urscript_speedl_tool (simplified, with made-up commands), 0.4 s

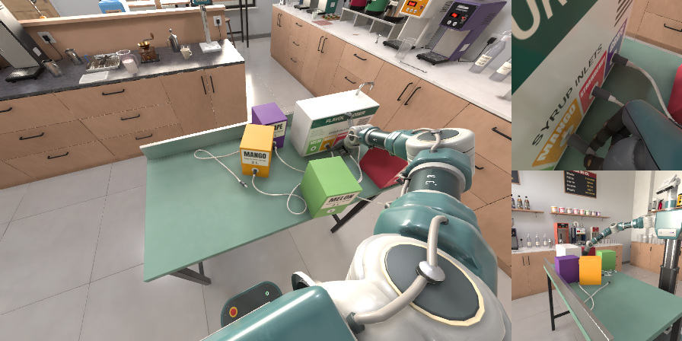R 387 636 612, -52 82 24, 82 39 41, 0, tips 16 37 124, 17 55 126, 7 43 67, -10 40 60, -21 39 54. Base. Camera 689, 0 80 61, 100 0 0

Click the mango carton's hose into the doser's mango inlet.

speedl(in_tool([0.023, -0.003, -0.002, 0.00, 0.00, 0.00]), a=5)
rq_move(255)
set_thumb([0.003, 0.013, -0.011])
set_index([0.003, -0.012, -0.010])
set_middle([0.000, 0.000, -0.004])
set_ring([-0.001, 0.003, -0.007])
set_little([-0.002, 0.003, -0.006])
set_base([0.000, 0.000, -0.003])
